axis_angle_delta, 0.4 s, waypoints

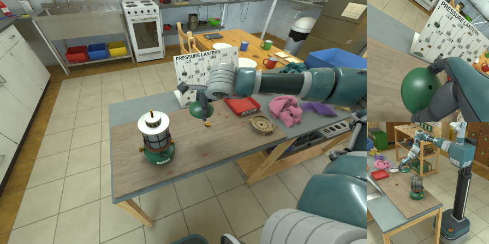R 514 -251 220, 2 0 -100, 97 -25 2, 93, tips 15 -6 124, 24 102 125, 6 102 126, -10 42 56, -22 41 51. Base. Head -20 48. Camera 127 -32 625, 63 -23 -74, -34 -94 0

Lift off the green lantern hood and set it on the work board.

position: 0.3 -10.6 -6.9; rotation: -0.49 -0.69 -0.53 0.2; gripper: 7.9; thumb: 0.0 2.0 0.2; index: -0.1 -1.3 0.3; middle: 0.0 -0.6 0.0; ring: 0.0 0.0 0.0; little: 0.1 -0.1 0.1
base: 0.0 0.0 0.0
